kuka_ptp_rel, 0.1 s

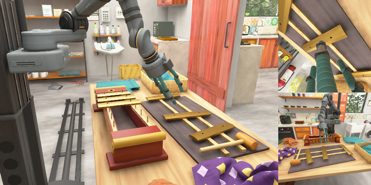R joints -28 71 51 108 81 30 -54, 621 -142 122, 53 11 -84, -83 -14 -54, 72. Torso joints 845. Base. Camera 326 -1002 440, 15 94 -32, 99 -16 0

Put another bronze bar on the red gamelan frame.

PTP_REL {A1 0.66, A2 -2.64, A3 2.54, A4 -3.39, A5 1.64, A6 -1.59, A7 2.37}
